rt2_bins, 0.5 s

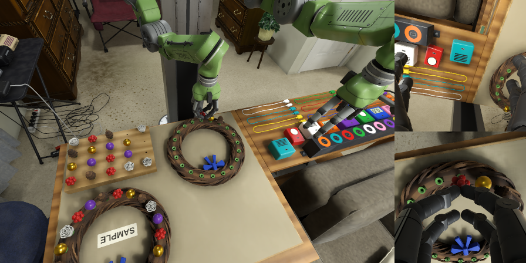R 408 -66 115, 0 0 -100, 14 99 0, 0, tips 18 -7 147, 18 8 147, -18 8 147, -18 -8 147. L 644 228 256, 0 0 -100, 19 -98 0, 126, tips 18 74 147, 18 -74 147, -18 -74 147, -18 74 147. Base. Camera 833 -258 627, -54 22 -81, 30 95 6

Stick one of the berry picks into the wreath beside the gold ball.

0 128 128 113 128 129 128 255 128 136 124 128 116 123 128 116 123 128 139 123 128 128 128 128 128 128 0 128 128 128 128 128 128 128 128 128 128 128 128 128 128 128
